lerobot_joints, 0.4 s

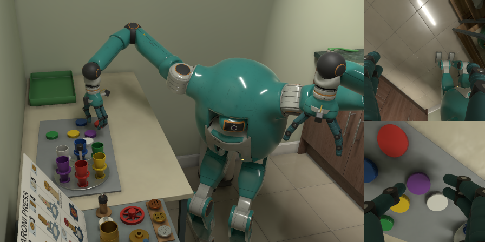R joints 104 140 -92 121 105 -73 -73, 279 -541 830, -1 0 -100, 26 97 0, 57, tips 0 -37 146, 12 36 146, -12 36 147. L joints 155 92 -89 96 -62 115 -50, 446 341 1092, 0 0 -100, 0 -100 0, 126, tips 0 75 145, 12 -74 147, -12 -74 147. Torso joints 338. Base. Camera 1511 384 1692, -80 -34 -49, -42 91 5
{"right_j1.pos": 104.4, "right_j2.pos": 140.3, "right_j3.pos": -92.3, "right_j4.pos": 120.8, "right_j5.pos": 105.2, "right_j6.pos": -72.6, "right_j7.pos": -73.5, "right_grip.pos": 45, "right_thumb_x.pos": 0.0, "right_thumb_y.pos": -37.5, "right_thumb_z.pos": 145.5, "right_index_x.pos": 11.5, "right_index_y.pos": 36.3, "right_index_z.pos": 146.2, "right_middle_x.pos": -11.5, "right_middle_y.pos": 36.4, "right_middle_z.pos": 146.6, "left_j1.pos": 155.1, "left_j2.pos": 92.2, "left_j3.pos": -89.2, "left_j4.pos": 95.6, "left_j5.pos": -62.1, "left_j6.pos": 114.9, "left_j7.pos": -49.6, "left_grip.pos": 100, "left_thumb_x.pos": 0.0, "left_thumb_y.pos": 75.1, "left_thumb_z.pos": 145.4, "left_index_x.pos": 11.5, "left_index_y.pos": -74.1, "left_index_z.pos": 146.5, "left_middle_x.pos": -11.5, "left_middle_y.pos": -74.1, "left_middle_z.pos": 146.5, "t1.pos": 338.0, "forward.pos": 0.0, "left.pos": 0.0, "turn_left.pos": 0.0}

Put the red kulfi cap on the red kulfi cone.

{"right_j1.pos": 104.3, "right_j2.pos": 140.2, "right_j3.pos": -92.3, "right_j4.pos": 120.8, "right_j5.pos": 105.2, "right_j6.pos": -72.7, "right_j7.pos": -73.4, "right_grip.pos": 45, "right_thumb_x.pos": 0.0, "right_thumb_y.pos": -37.8, "right_thumb_z.pos": 145.5, "right_index_x.pos": 11.5, "right_index_y.pos": 36.4, "right_index_z.pos": 146.3, "right_middle_x.pos": -11.5, "right_middle_y.pos": 37.0, "right_middle_z.pos": 146.6, "left_j1.pos": 155.2, "left_j2.pos": 92.1, "left_j3.pos": -89.2, "left_j4.pos": 95.6, "left_j5.pos": -62.0, "left_j6.pos": 115.0, "left_j7.pos": -49.5, "left_grip.pos": 100, "left_thumb_x.pos": 0.0, "left_thumb_y.pos": 75.1, "left_thumb_z.pos": 145.4, "left_index_x.pos": 11.5, "left_index_y.pos": -74.1, "left_index_z.pos": 146.5, "left_middle_x.pos": -11.5, "left_middle_y.pos": -74.1, "left_middle_z.pos": 146.5, "t1.pos": 338.0, "forward.pos": 0.0, "left.pos": 0.0, "turn_left.pos": -1.3}
